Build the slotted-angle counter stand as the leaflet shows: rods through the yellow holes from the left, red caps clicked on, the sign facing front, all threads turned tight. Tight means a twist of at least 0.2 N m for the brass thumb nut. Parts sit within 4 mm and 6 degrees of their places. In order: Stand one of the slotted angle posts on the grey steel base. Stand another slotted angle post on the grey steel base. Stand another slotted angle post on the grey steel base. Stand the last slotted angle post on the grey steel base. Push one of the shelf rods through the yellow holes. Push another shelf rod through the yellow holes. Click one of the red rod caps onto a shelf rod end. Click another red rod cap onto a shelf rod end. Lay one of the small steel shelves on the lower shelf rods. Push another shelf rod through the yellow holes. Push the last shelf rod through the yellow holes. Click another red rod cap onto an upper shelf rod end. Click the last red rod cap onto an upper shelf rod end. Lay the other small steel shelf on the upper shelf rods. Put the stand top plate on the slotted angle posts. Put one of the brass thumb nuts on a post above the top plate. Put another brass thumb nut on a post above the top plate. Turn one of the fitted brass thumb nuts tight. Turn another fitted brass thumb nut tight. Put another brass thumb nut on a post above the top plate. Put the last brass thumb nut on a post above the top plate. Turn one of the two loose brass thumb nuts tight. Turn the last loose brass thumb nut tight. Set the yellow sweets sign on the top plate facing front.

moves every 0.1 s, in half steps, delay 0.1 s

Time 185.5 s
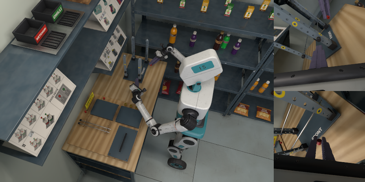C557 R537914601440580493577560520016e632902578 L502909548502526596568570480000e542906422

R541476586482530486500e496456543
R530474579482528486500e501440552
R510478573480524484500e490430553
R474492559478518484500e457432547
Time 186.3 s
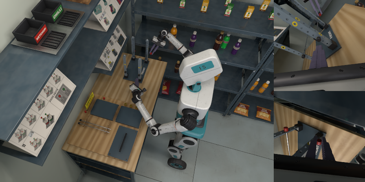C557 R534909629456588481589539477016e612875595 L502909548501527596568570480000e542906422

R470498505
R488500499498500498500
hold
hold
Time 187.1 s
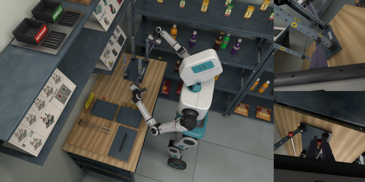C557 R528909630459588475590534473016e605872595 L503909551502526596568570480000e542906424

R495500490 L503500512
R497500488
R497500488 L500500500
R497500490
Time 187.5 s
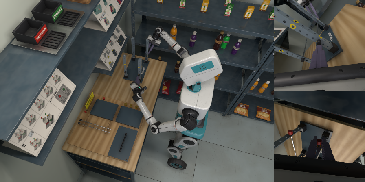C557 R527909627459588475590534473016e606873594 L504909553502526596568570480000e542905426

hold
hold
R500500500
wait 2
R500500500 L503500508
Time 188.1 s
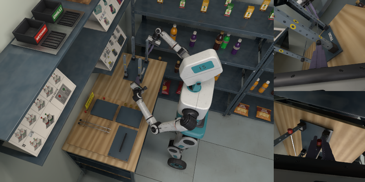C557 R527909626459588474590534473016e606873594 L504909553502526596568570480000e542905426

L504500516
R500500496 L504500516
R497500494 L503500512
R497500492 L503500510
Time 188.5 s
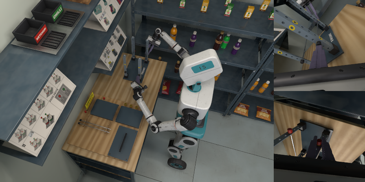C557 R527909626459588475590534473016e606874594 L504909556502526596568570480000e542905428

R495500486 L505500514
R494502483 L508500517
R492502479 L510500521
R492502479 L512500521
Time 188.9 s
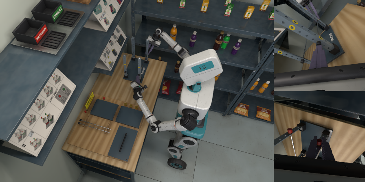C557 R527909626459589477590534472017e607875594 L504909556501527596568570480000e542905428

L512500519
R490502485 L511500513
R493502491 L509500505
R495502494 L506500497
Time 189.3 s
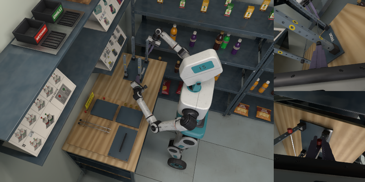C557 R527909625460588476590534472016e607874594 L504909556501526596568570480000e542905428

R498500500 L501500492
R501500506 L497500486
R501500510 L494502481
R503500510 L494500479
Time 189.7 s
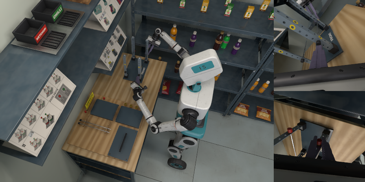C557 R526909625459588474590534473016e606873594 L504909553502526596568570480000e542905425

R503500512 L494500483
L497500490e506506495
hold
hold
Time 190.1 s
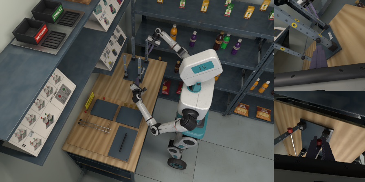C557 R526909626459587473590534473016e605873594 L503909550502526596568570480000e542906424

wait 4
L500502504
hold
hold
hold
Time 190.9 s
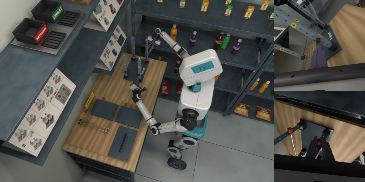C557 R526909626459587473590534473016e606873594 L503909551502526596568570480000e542906424

R503500506 L485504473486494497518
R502500502502502500515 L468508445473490495500
L463508436469490491500
L463508436467490491500
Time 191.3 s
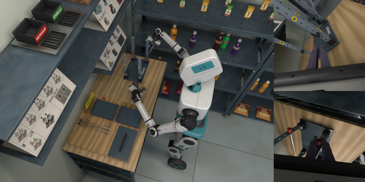C557 R527909625459587474590534473016e606874594 L498910541497542591572564473018e537903418

L465508433467490491500
L465508433469490491500
R500500500 L465508433469490491500e472468487
R500498500 L465508433467490491500e473466493
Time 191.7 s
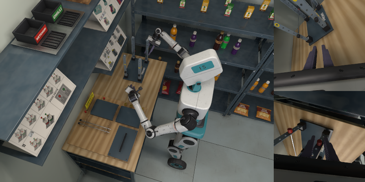C557 R527909626459588474590534473031e606874594 L489912526494563578578551465018e530896413

R507488505 L465508433467488491500
R513476513 L467506433469488493500
R516470514 L467506431469490493500
R513472511 L467506431467490491500
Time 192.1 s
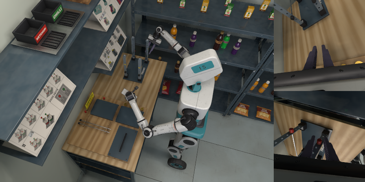C557 R529905628459588475590534473031e607871595 L482914511492580560584538461018e524887411

R509484507 L465504431467490491500
L465504431467490491500
L467504431467488491500
L469504431469488493500
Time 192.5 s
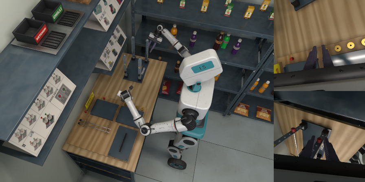C557 R530903629459588474590534473031e607870596 L474915495494593537590522461018e519877412

L466502429469490493500e488466515
L466502429467490491500
L469502431467490491500
L469500433469490493500
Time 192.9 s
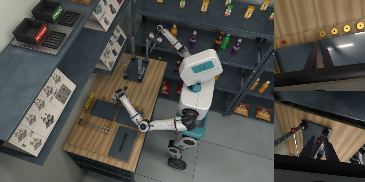C557 R530903629459588474590534473031e607870596 L466915480498599513593507465018e516869416

L476500448475492495500
L484500465484494498500
L492500483
hold
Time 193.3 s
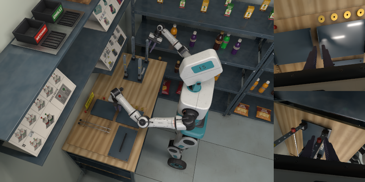C557 R530903629459588474590534473031e607870596 L463915471500600501595500469018e515864419

L500500500498500500500
hold
L500500502500500500500
L500504500
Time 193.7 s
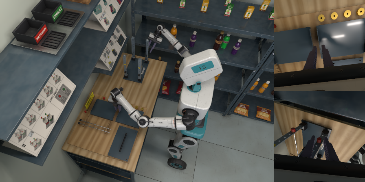C557 R530903629459588474590534473031e607870596 L463915471500600500595500469018e515864420

L500524500
L500544500
L498548500
L498538500
